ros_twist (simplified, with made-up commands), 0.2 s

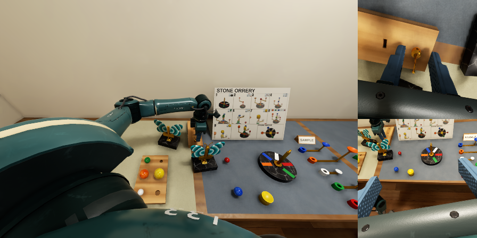R 299 -389 503, 57 65 -51, 77 -63 6, 110. L 503 256 67, -1 0 -100, -78 -62 1, 34. Base. Head 39 39. Camera 96 54 544, 60 49 -63, 63 -77 0

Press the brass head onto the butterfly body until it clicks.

right_twist: {linear: {x: 0.000, y: 0.000, z: 0.000}, angular: {x: 0.00, y: 0.00, z: 0.00}}
right_gripper: {position: 0.110}
left_twist: {linear: {x: -0.018, y: 0.019, z: -0.090}, angular: {x: -0.03, y: -0.02, z: 0.00}}
left_gripper: {position: 0.026}
cmd_vel: {linear: {x: 0.000, y: 0.000}, angular: {z: 0.00}}
head: {pan: 0.00, tilt: 0.00}
